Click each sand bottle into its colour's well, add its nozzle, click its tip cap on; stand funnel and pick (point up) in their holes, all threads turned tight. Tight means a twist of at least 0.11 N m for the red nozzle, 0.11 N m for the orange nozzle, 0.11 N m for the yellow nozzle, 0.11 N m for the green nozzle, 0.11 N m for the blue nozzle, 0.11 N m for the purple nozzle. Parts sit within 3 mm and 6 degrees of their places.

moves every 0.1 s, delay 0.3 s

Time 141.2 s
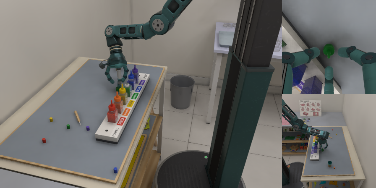C532 R471663534499600500475500597037t500472652i522513652m477514651e522581524

R500508500t500506499i493496498m507496498
Rt500496502i507504503m494503503
Rm495503502
Rt500495501
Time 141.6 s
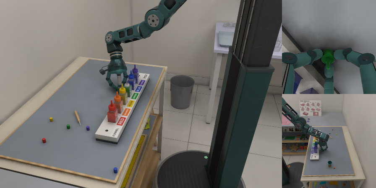C532 R471669534499600500475500597028t500476651i518510650m481511650e518578526

Rt500498501
Rt500505500i496498500m504498500
R500501500t500505500
Rt500506500
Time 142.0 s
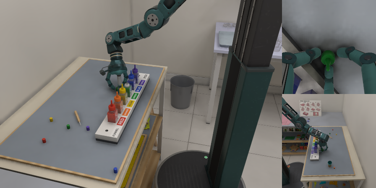C532 R471669534499600500475500597038t500472652i524514653m476514652e518577526

Rt500505500i496497500m504498500
Rt500505500i496498500m504497500
Rt500505500i496498500m505497500
R499499499t500501500i498499500
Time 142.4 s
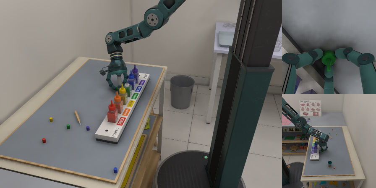C532 R471669534500600500475500597028t500479653i519511652m479512653e517577526

R499495499t500503498i496497498m505497498
R498487500502502499500t500510495i488493493m512493493
R497479503507507497500t500516492i481489489m519489489
R496477503511514496500t500517492i479488488m520488488
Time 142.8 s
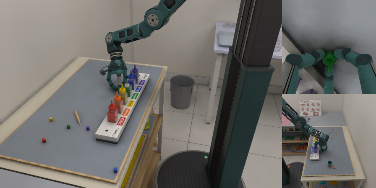C532 R471668534499600500475500597024t500481653i518510653m481511653e519578525

R494479501514520495500t500516492
R492481498515524496500
R491482495515526498500
R492482492513528499500
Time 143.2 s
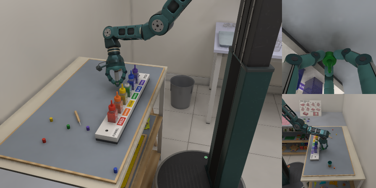C532 R470660535506599513492487599021t500483652i516509652m482510652e523583520

R493481488511529501500
R495481484509529503500
R497483481506529505500
R499485479503529506500
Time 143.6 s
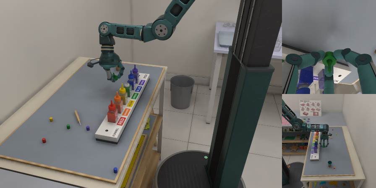C532 R466652532516595527529469591021t500483652i516509652m482510652e525585514

R502486477501529508500
R507488477499529509500
R512490477497529510500
R519492478495528510500
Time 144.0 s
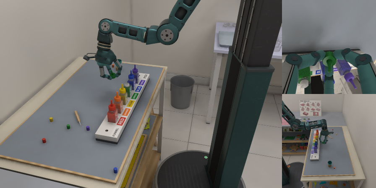C532 R466645524519595526565469569021t500483652i516509652m482510652e531589509

R527493481493527511500
R533493483492526512500
R536492484491525512500
R530498487492520510500
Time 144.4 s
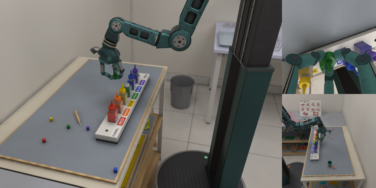C532 R473642515512598513591484538021t500483652i516509652m482510652e546594505

R517509493495511505500
R505514498498504502500
R500509500500501500500
hold
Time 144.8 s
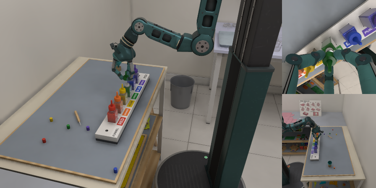C532 R484642509500600500599500512021t500483652i516509652m482510652e565597502

hold
R500500500
R500501500
R498502501499500499500
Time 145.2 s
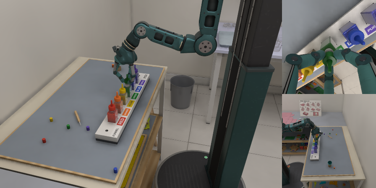C532 R484643509500600500599500512021t500483652i516509652m482510652e566597502

R498503501
R498504500i481487488
R500505500i481487488
R501508500i481487488
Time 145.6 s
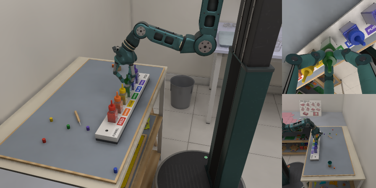C532 R484644509501600500599499512021t500483652i516509652m482510652e565597502

R501508500500502500500i481487488
R500505500500507500500i481487488
R500501500500508500500i481487489
R500501500500505500500i481487489
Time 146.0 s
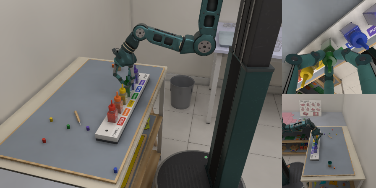C532 R484647509501600499600499510021t500483652i516509652m482510652e566597502

Ri481487488
Ri481487488
Ri481487489
Rt500508496i490493495m510494495
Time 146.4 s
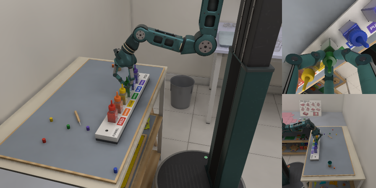C532 R484647509501600499600499503021t500483652i516509652m482510652e566597502

R499500500t500501500i499500500m501500500
Rt500499500i501500500m499500500
R500500500t500498500i501501500m499501500
R500493500t500498500i501501500m499501500
R500481501501499500500t500497500i502501500m498501500
R499470502t500493500i506503500m495503500
R500467501501499500500i505503500m496502500
R500474501m498501500
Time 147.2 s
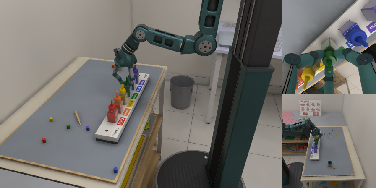C532 R484645509501600499600499504027t500480652i519511652m480512653e566597502

R500487501
hold
R500500500
hold
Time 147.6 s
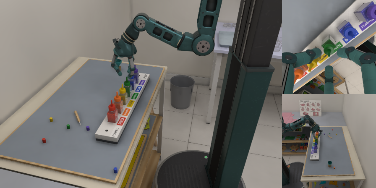C532 R484634510500600501600500505038t500473652i523514652m476514653e563597502

B500500498
B500500493
B500500484
B500500475
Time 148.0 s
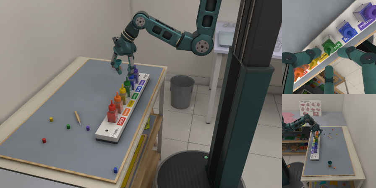C532 R484633510501600501600499505038t500473652i524514652m476514653e563597502

B500500466
B500500459
R500500501 B500500451
B500500444
